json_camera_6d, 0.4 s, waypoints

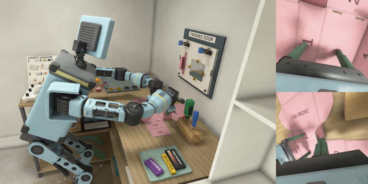R 205 150 1254, 0 67 74, 25 72 -65, 0. L 130 142 1382, 3 98 21, -96 9 -28, 101. Base. Camera 1549, 4 -90 -43
{"right": {"position": [0.205, 0.150, 1.254], "rotation": [0.968, -0.188, 0.164, 0.250, 0.719, -0.649], "gripper": 0.000}, "left": {"position": [0.130, 0.142, 1.382], "rotation": [0.288, 0.197, -0.937, -0.957, 0.091, -0.275], "gripper": 0.101}, "base": [0.000, 0.000, 0.000]}

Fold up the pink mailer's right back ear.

{"right": {"position": [0.190, 0.159, 1.314], "rotation": [0.968, -0.187, 0.165, 0.249, 0.724, -0.643], "gripper": 0.005}, "left": {"position": [0.129, 0.156, 1.388], "rotation": [0.281, 0.201, -0.939, -0.959, 0.093, -0.267], "gripper": 0.101}, "base": [0.000, 0.000, 0.000]}
